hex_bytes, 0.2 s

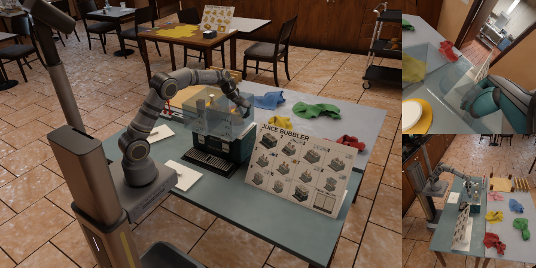R 154 725 1227, 1 98 19, 83 10 -55, 0, tips 13 33 103, 17 42 104, 4 43 105. Base. Camera 1005, -4 55 83, 100 7 0

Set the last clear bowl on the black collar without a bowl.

8028038267F28157FBFFF800800800800800800800800800800800800
